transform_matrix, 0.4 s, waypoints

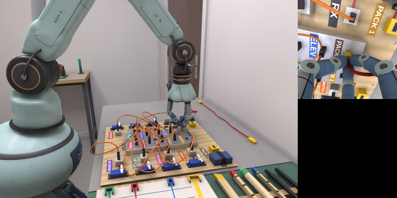R 440 -52 61, 1 0 -100, 96 -30 1, 4, tips 0 -9 145, 10 7 147, -7 6 147. Base. Camera 227 -670 367, 15 94 -31, 99 -17 -4
matrix: 0.296 0.955 0.012 0.440 0.955 -0.296 -0.003 -0.052 0.001 0.013 -1.000 0.061; gripper: 0.004; thumb: 0.000 -0.009 0.145; index: 0.010 0.007 0.147; middle: -0.007 0.006 0.147
base: 0.000 0.000 0.000

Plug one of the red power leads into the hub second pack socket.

matrix: 0.295 0.955 0.006 0.439 0.955 -0.295 -0.001 -0.050 0.000 0.006 -1.000 0.057; gripper: 0.014; thumb: 0.000 -0.016 0.147; index: 0.014 0.009 0.146; middle: -0.013 0.010 0.145
